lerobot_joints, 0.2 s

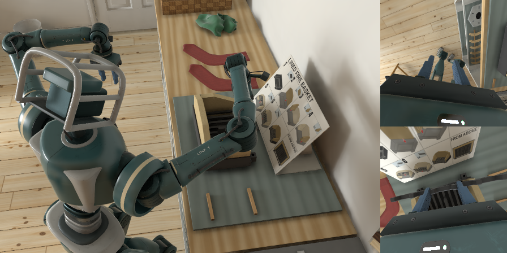R joints 105 29 -99 69 -98 95 -90, 609 -251 249, 20 -28 -94, -80 -60 1, 62. L joints 131 61 -110 117 -65 96 69, 374 259 284, 0 0 -100, 27 -96 0, 46. Torso joints 394. Base. Camera -328 -665 1225, 54 40 -74, 59 -81 -1
{"right_j1.pos": 105.4, "right_j2.pos": 29.5, "right_j3.pos": -98.7, "right_j4.pos": 68.9, "right_j5.pos": -97.6, "right_j6.pos": 94.7, "right_j7.pos": -90.0, "right_grip.pos": 56, "left_j1.pos": 130.8, "left_j2.pos": 60.5, "left_j3.pos": -110.2, "left_j4.pos": 116.5, "left_j5.pos": -65.5, "left_j6.pos": 95.6, "left_j7.pos": 69.3, "left_grip.pos": 42, "t1.pos": 393.6, "forward.pos": 0.0, "left.pos": 0.0, "turn_left.pos": 0.0}

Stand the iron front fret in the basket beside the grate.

{"right_j1.pos": 100.0, "right_j2.pos": 27.7, "right_j3.pos": -97.8, "right_j4.pos": 66.7, "right_j5.pos": -103.3, "right_j6.pos": 89.0, "right_j7.pos": -95.2, "right_grip.pos": 47, "left_j1.pos": 130.8, "left_j2.pos": 60.8, "left_j3.pos": -110.3, "left_j4.pos": 116.9, "left_j5.pos": -65.6, "left_j6.pos": 95.4, "left_j7.pos": 69.4, "left_grip.pos": 42, "t1.pos": 395.7, "forward.pos": 0.0, "left.pos": 0.1, "turn_left.pos": 0.0}
